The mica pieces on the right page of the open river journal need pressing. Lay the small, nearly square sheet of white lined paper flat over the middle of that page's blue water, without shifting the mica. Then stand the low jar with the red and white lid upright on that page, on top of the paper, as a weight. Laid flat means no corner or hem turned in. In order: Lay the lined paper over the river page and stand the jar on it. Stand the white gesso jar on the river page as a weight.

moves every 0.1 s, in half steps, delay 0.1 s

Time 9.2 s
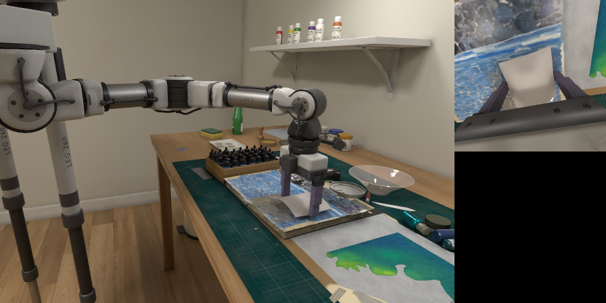C517 R542582404500600500540500408095e466522454

hold
hold
R500498500500500500507
hold
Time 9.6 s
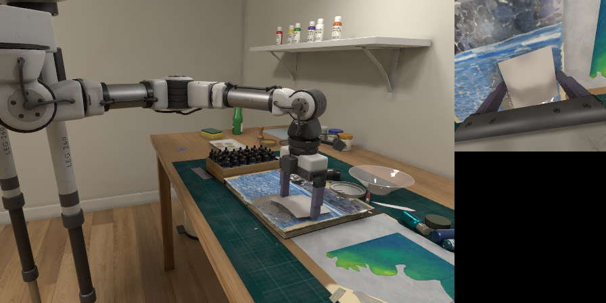C517 R542583404500600500540500409109e466523454

R500500500
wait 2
R500490500
R500474500
R503452508502500496500
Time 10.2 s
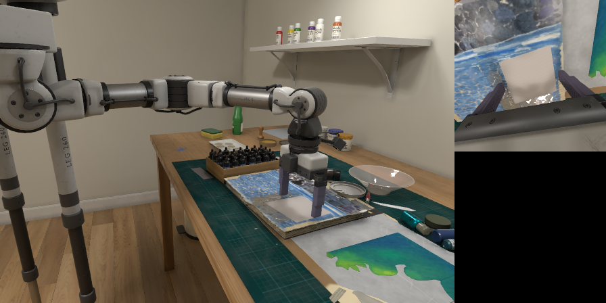C517 R542581404500600500540500409110e466522454

R510438520504498495496e494460505
R522444551505496494500e493464507
R534460579507494493493e488474511
R541482594507494490500e485482513
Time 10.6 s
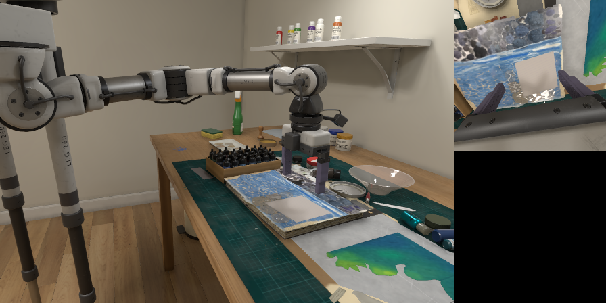C517 R545569412503600503542501409110e465516455

R544496599509492489500
R546496602511490487497
R546498602511490485493e490494510
R546500602514490482500
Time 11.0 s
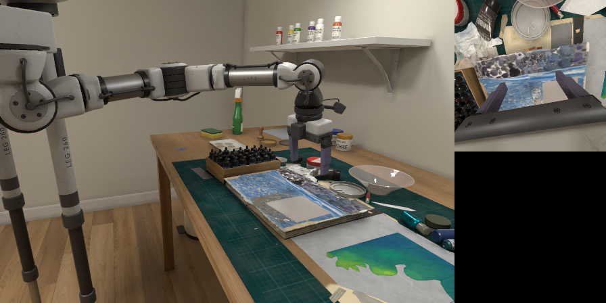C517 R555568433511599510548504412096e463514457

R548498604515488479497
R548500604515488479500
R548498604514488478497e500502503
R546498602514488478500e498502501
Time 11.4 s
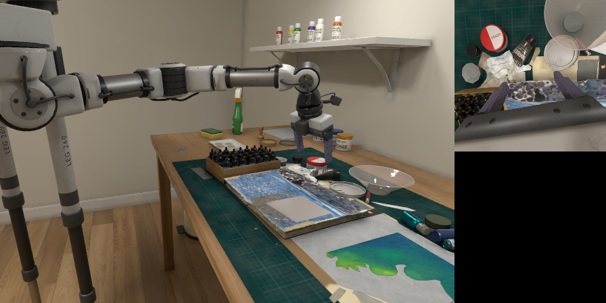C517 R565568456524595522556505417090e462514458

R546496602512490479497e505508496
R547500599510490480500e510514490
R544504596510490483500e516514481
R537516579508492484500
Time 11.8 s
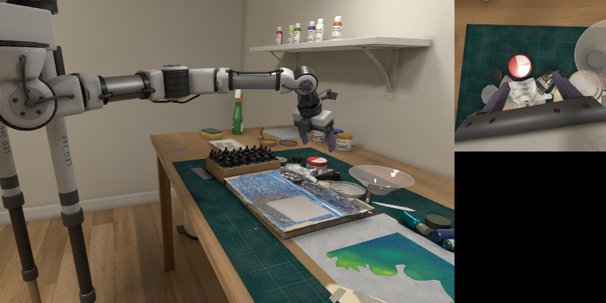C517 R574567477535588531563503422087e463516457

R529526561507494485500
R518530536506496488500
R511528515506496491497
R505520504504498492500
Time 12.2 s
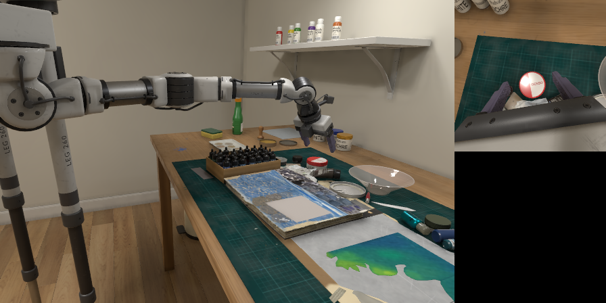C517 R579573489541583537566501425087e466520454

R501514502504498495500
R500508500
hold
R500502497
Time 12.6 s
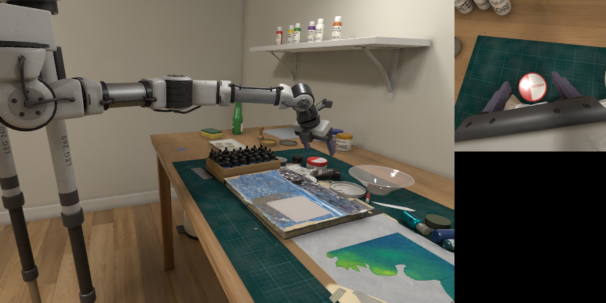C517 R580575489543581539567501426084e465522455

hold
hold
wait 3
R498504501
R497512500
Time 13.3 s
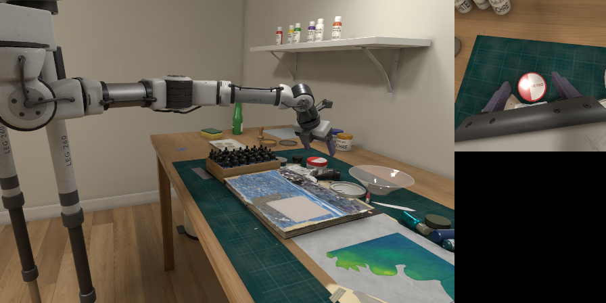C517 R580575489543581539567500426084e465523455

R496526501
R496534501
R497538502
R500536500e500512497
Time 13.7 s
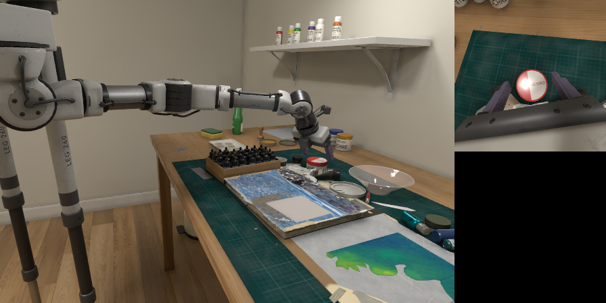C517 R579581489543581539567500426084e464525456

R500528500
R500518500
hold
hold
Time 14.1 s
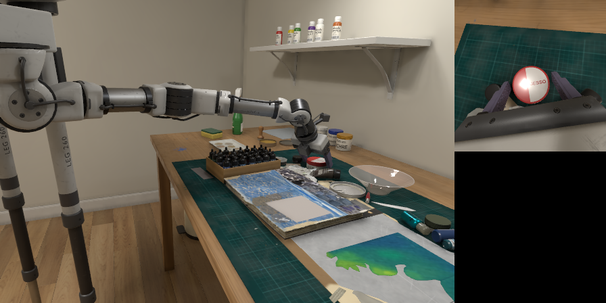C517 R579586489543581539567500426084e464527456

R500500500500500500465
hold
hold
hold
hold
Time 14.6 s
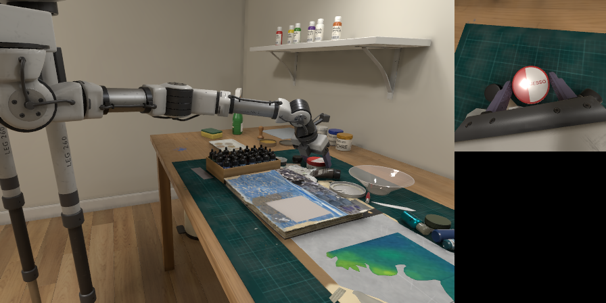C517 R579587489543581539567500426068e465528456

hold
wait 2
R500490500
R500476500
R500454500
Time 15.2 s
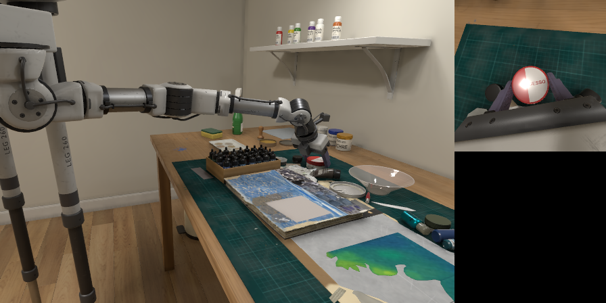C517 R579585489543581539567500426067e464527456

R498436497
R492430481
R483434463500502500500e479460522
R473458435500504500500e471462528
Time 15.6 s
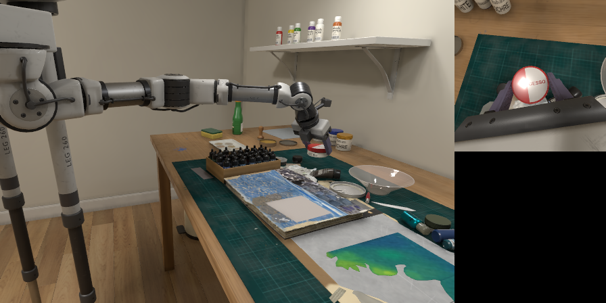C517 R578572486543581539567500426067e463522458

R464482415498504501500e467474529
R458500404498504501500e467484526
R457500403498506501500e475486520
R457502403498508501500e483490514
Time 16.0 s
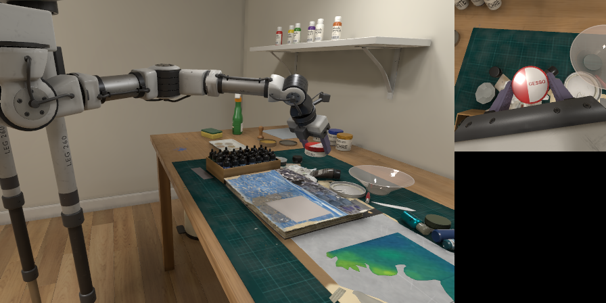C517 R570568468545581538565500424067e456515464

R459500402500508500500e485490511
R459502402500508500500e494492505
R459502402500508503500e496490501
R459500402498510501500e500494500
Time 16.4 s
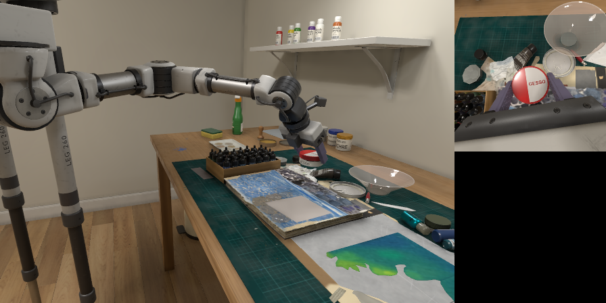C517 R561568447547581535560500420067e453513466

R459502402500510500500e505496496
R459500402500510500500e512490489
R459504402500510503500e515494487
R460502403498508501500e520496483
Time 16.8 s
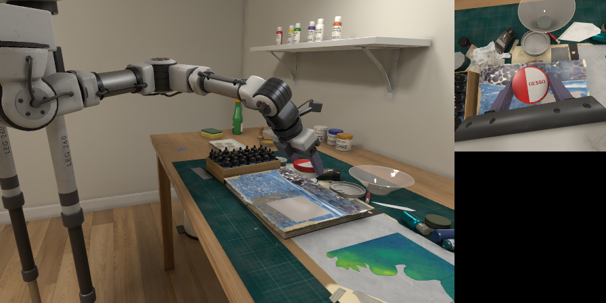C517 R552569426549581531554500416067e453512465

R462504406500508500500e523498481
R468516425500506500500e523506481
R478528445500506500500e516514488
R488530469e511516492
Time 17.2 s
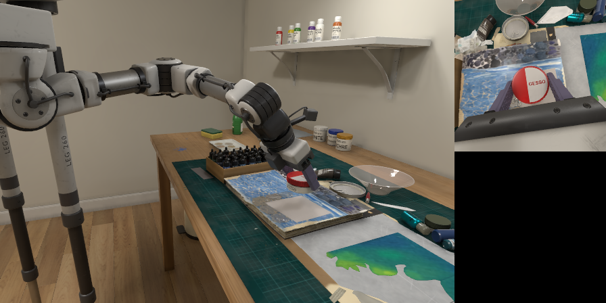C517 R545571408550581529550500413067e458511462

R495526486500504500500e505510496
R498520497e502506499
R500512500500502500500e500506500
R500506500
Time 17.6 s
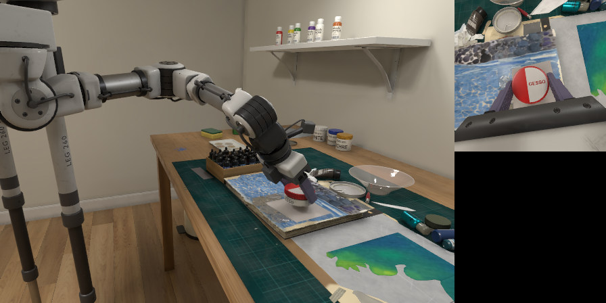C517 R544576405551581528547500412067e459514460

hold
hold
R500502500
R500506500
R500510500
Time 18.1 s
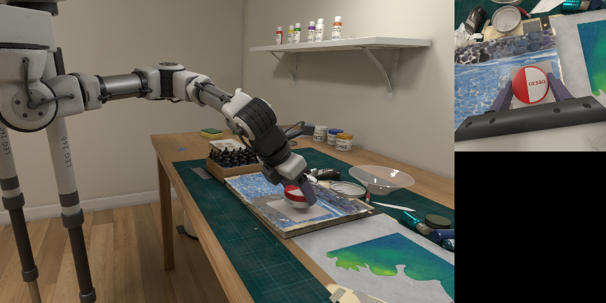C517 R544577405551581527547500412067e459515460

R500514500
R500516500
R498514501
R498510501
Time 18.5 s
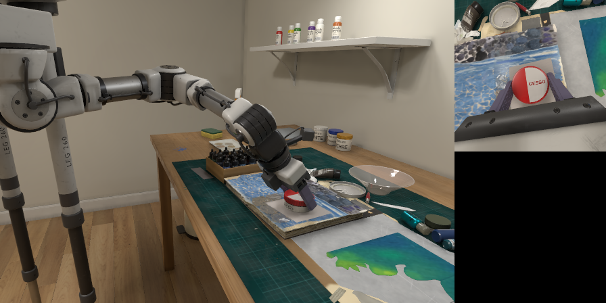C517 R544580405551581527547500412067e460516460

R500506500
hold
R500508500
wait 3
R500504500
R500502500498500501523
hold
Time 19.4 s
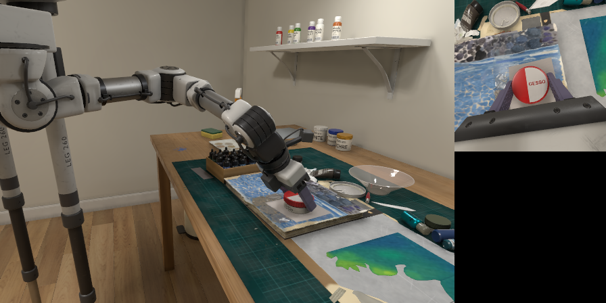C517 R543580405552581527547500412067e460517461

R500502500500500500500
hold
hold
hold
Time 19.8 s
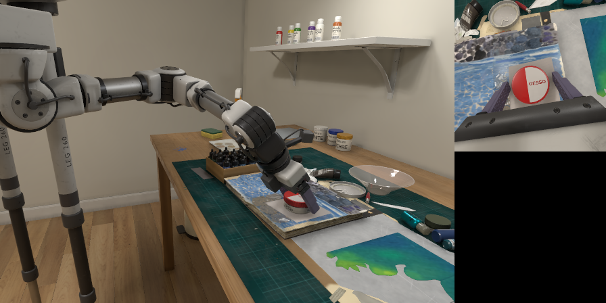C517 R543581405551581527547500412090e460517461

R500498500
R500490500
R500478500
R500456500e499472498
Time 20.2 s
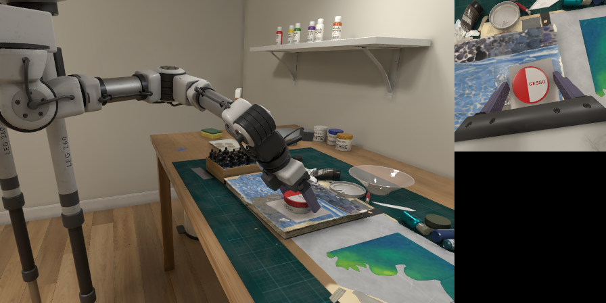C517 R544579405552581527547500412090e459517461

R497438500e494460502
R487422499e490456503
R472420498e481458508
R462428498e478462511
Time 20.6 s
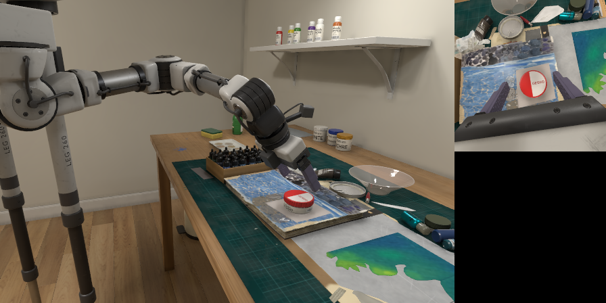C517 R542565405552581527547500412090e458510461

R459440498e478466511
R469460498
R480478500
R492490499
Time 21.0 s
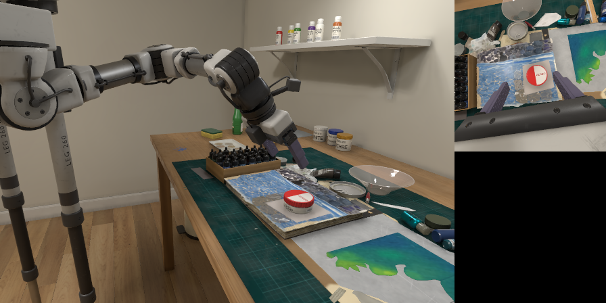C517 R534554405552581527547500412090e453503464

hold
hold
hold
hold
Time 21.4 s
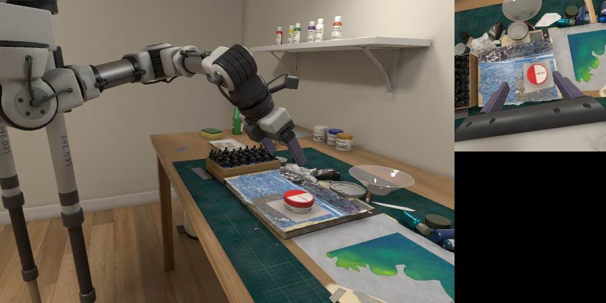C517 R533553405551581527547500412090e453502464

hold
hold
hold
hold
